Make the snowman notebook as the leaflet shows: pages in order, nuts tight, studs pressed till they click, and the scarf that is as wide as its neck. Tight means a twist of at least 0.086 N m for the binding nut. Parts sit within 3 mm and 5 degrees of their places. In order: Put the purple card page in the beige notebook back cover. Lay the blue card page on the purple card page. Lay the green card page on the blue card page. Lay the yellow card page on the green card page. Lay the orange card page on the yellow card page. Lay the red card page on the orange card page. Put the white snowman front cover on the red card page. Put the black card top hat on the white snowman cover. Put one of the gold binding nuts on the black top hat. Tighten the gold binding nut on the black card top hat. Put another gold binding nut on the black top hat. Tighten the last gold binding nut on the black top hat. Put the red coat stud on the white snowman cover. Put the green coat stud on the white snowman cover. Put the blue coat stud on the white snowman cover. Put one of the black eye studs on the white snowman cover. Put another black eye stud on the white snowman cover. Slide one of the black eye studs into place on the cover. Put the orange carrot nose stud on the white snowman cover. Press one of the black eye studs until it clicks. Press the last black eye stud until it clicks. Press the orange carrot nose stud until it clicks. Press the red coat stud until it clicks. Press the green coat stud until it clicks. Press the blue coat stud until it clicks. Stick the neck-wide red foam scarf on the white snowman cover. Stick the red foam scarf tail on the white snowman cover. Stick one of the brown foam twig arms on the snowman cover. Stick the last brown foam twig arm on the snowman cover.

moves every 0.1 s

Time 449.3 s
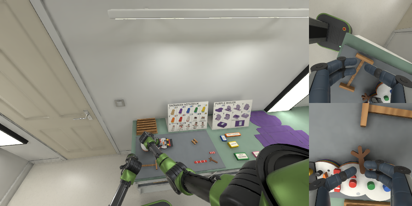C543 R500737353501600500404501474017t500483629i512516630m488517630e528654280 L460726314500600501455499589015t500517630i512485631m488484631e439662217

R550477490500527501500m500503500
R567483486500536501500
R578489484500541501500
R584494482501544500500
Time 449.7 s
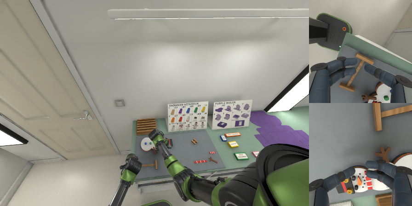C543 R519731349499600500401499510021t500481629i512519630m488518631e537658275 L460726314500600501455499589015t500517630i512485631m488484631e439662217

R586497482503545500500
R586498482505546501500
R586499481507546501500
R586499481509546501500
